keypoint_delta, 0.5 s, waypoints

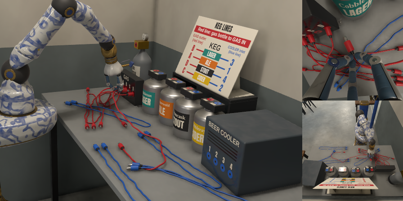R -129 595 1834, 21 96 20, -33 26 -91, 2, tips 0 -6 147, 13 7 147, -6 3 146. Base. Camera 1478, 2 33 94, 100 -6 0

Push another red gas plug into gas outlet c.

R467531606528494488530493498t500510494i486493493m511494494 B500500500
